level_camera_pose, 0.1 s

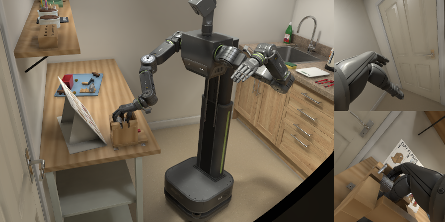R -226 801 1381, -41 91 -10, -87 -42 -26, 42, tips 13 12 105, 20 67 106, 5 66 105, -8 34 55, -18 33 49. L 297 473 1194, -60 79 -16, 32 42 85, 81, tips 13 10 103, 18 -89 104, 3 -90 105, -11 -90 102, -24 -88 86. Base. Camera 924, 1 47 88, 100 -2 0
R443700595459591490413458474042t500500500i500500500m500500500r500500500l500500500 L574618548440579484532542585081t500500500i500500500m500500500r500500500l500500500 B500500500

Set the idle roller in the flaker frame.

R444699595459591490413458474042m500501500r500500501
